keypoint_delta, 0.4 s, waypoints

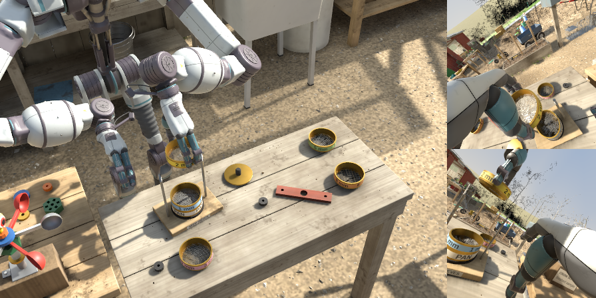R -370 1155 1028, 21 79 -57, 28 -61 -74, 119, tips 22 -14 152, 33 126 155, 9 131 154. L -177 1018 1017, 1 100 0, -56 1 83, 94, tips 22 -2 154, 33 -116 155, 9 -117 154. Base. Camera 2088, -4 71 70, 100 5 0

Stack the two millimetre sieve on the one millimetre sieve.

R500500500500499500499499500t500500500i500504499m500500500 L489502493509499487491499511t501462498i498518501m500522498 B500500500
